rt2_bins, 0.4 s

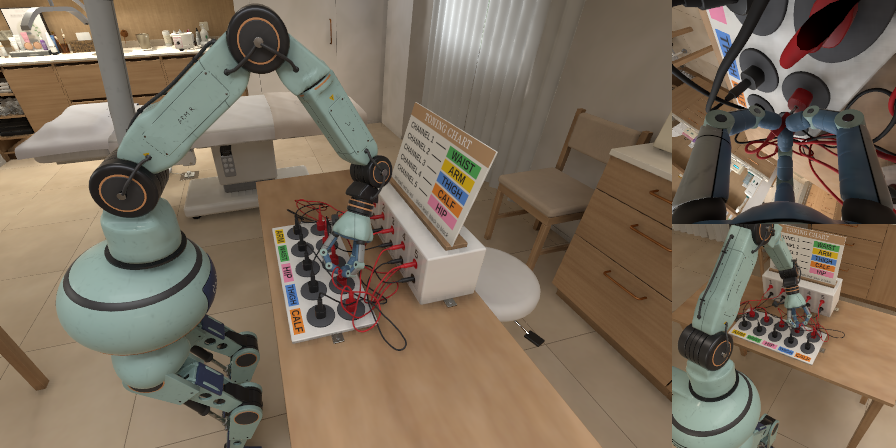R 372 -129 54, -40 -40 -83, 90 -34 -27, 8, tips 0 -12 133, 10 5 130, -10 8 133. Base. Camera 232 -704 612, 18 80 -57, 97 -24 -2

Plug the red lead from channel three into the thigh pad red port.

0 133 136 127 137 123 133 255 128 127 128 129 129 129 127 128 129 128 128 128
